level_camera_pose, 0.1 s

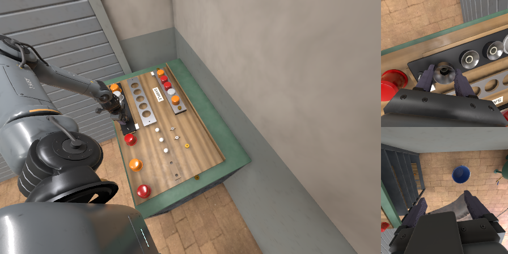R 358 564 -228, 0 100 0, 57 0 -82, 94. L -416 764 482, -8 99 15, 4 -15 99, 49. Base. Head 55 61. Camera 831, 0 87 48, 100 0 0
R589641193500600500557500418094 L396691370492599515504485599049 B500500500 E500500

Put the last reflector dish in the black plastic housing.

L396693370492598517504484599045
